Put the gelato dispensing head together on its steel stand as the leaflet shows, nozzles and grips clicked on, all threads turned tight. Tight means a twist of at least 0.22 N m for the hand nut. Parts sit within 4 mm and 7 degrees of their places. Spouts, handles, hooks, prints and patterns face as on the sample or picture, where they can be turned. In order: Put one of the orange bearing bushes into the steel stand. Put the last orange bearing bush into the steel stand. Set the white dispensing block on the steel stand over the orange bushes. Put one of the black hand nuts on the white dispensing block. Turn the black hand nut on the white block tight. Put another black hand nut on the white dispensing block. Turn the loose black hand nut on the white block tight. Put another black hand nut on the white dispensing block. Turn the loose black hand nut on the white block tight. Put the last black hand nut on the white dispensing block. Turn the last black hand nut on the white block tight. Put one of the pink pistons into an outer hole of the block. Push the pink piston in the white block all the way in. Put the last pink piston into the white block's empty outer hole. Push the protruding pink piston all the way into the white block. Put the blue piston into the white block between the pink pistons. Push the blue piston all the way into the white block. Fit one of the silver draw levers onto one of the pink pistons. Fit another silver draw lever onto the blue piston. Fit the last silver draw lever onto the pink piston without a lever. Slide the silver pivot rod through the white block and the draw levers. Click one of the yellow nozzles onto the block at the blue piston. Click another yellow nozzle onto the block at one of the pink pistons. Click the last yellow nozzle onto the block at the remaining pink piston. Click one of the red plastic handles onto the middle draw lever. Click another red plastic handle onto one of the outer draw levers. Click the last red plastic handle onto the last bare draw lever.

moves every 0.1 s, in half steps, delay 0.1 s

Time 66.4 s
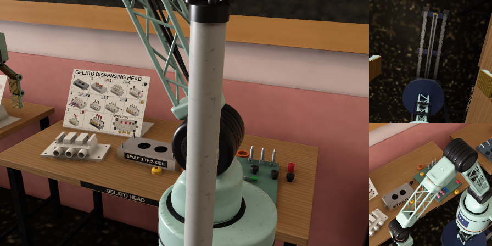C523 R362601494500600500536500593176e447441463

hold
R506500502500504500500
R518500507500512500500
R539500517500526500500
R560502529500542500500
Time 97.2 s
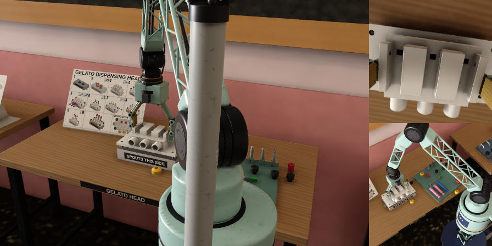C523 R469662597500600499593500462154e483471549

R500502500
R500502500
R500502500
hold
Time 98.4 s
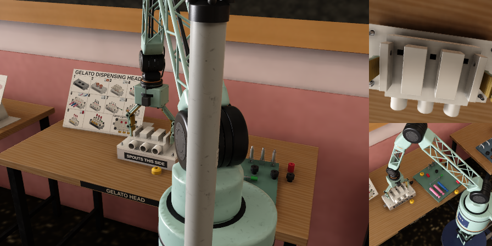C523 R469666597500600499593500462175e483474551

R500496498
R500490500
R500472500
R500456500
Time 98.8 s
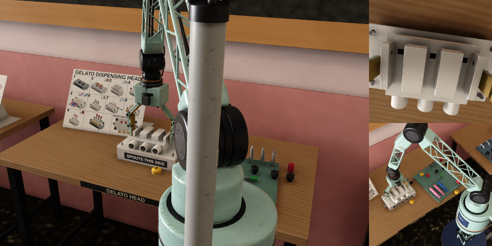C523 R469663597500600499593500462175e483472549

R500444500
R500444500
R500454500
R500470498
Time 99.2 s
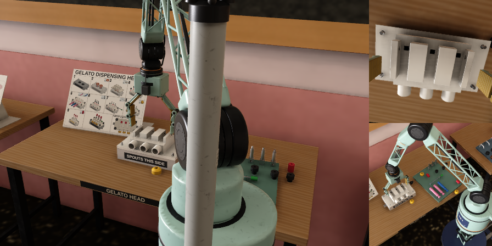C523 R469651596500600499593500462175e485464541

R500486502
hold
R500500500
hold
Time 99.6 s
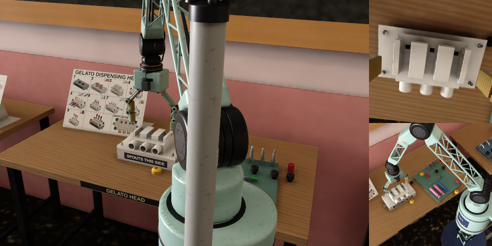C523 R469649597500600499593500462175e486463540

hold
B497500500
B491500500
B482500500
B472500500
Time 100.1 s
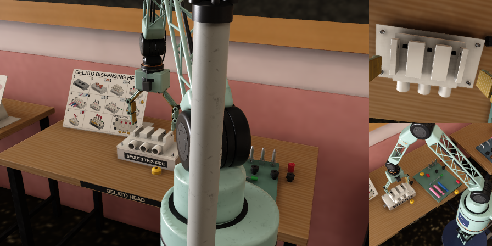C523 R472650595500600499593499462175e489463539

B463500500
B455501500
B449501500
B444500500
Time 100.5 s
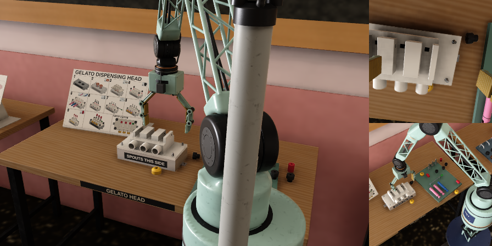C523 R489649588500600499593499462175e506463532

B440500500
B436501500
B435501500
B435500500
